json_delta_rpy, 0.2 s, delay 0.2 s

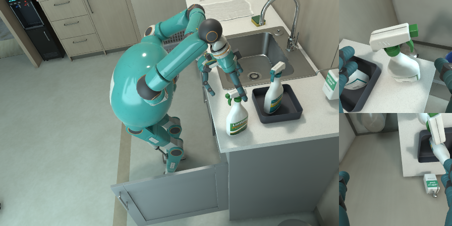R 410 -497 1296, 40 -6 -92, 8 100 -3, 126, tips 0 -75 146, 12 74 147, -12 74 147. L 379 -354 1179, 48 -68 -55, -88 -37 -31, 110, tips 0 64 146, 12 -64 147, -12 -62 146. Camera 225 -1185 1933, -8 68 -73, 98 -6 -17

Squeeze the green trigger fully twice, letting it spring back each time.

{"left": {"position": {"x": 6.6, "y": -5.2, "z": -5.0}, "index": {"index_x": 0.0, "index_y": 1.6, "index_z": 0.4}}}
